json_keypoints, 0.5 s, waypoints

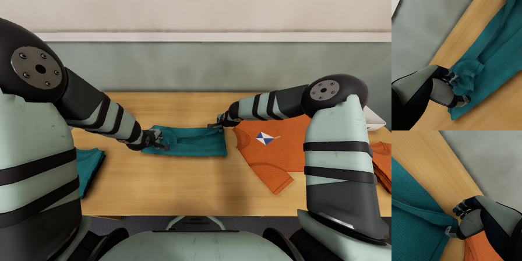R 582 -130 31, 0 0 -100, 100 0 0, 37, tips 12 14 104, 17 64 105, 4 64 105, -10 64 102. L 456 171 63, 0 0 -100, -100 1 0, 36, tips 13 -15 105, 18 -63 105, 3 -64 105, -11 -64 102. Base. Head 0 52. Camera 129 0 584, 61 0 -79, 0 -100 0
{"right": {"points": [581.6, -130.2, 150.6, 553.5, -129.8, 30.5, 610.3, -129.5, 30.6], "thumb": [12.5, 14.4, 104.2], "index": [17.3, 63.6, 105.2], "middle": [3.7, 64.0, 104.8], "ring": [-10.3, 64.2, 102.3]}, "left": {"points": [456.4, 170.4, 183.0, 428.1, 171.0, 63.1, 484.4, 170.2, 63.0], "thumb": [13.0, -14.5, 104.9], "index": [17.5, -63.3, 105.1], "middle": [3.5, -63.5, 105.4], "ring": [-10.8, -63.9, 102.2]}, "base": [0.0, 0.0, 0.000], "head": [0.000, 0.908]}

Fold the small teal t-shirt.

{"right": {"points": [603.3, -124.1, 149.9, 548.4, -124.0, 39.5, 603.6, -123.6, 26.6], "thumb": [12.5, 13.8, 104.2], "index": [17.6, 64.1, 105.1], "middle": [3.7, 64.3, 104.5], "ring": [-10.5, 63.8, 102.2]}, "left": {"points": [456.6, 170.6, 182.9, 428.3, 171.1, 62.9, 484.5, 170.3, 62.8], "thumb": [12.7, -13.9, 104.2], "index": [17.6, -63.2, 105.1], "middle": [3.4, -63.5, 105.4]}, "base": [-0.1, 0.0, 0.000]}
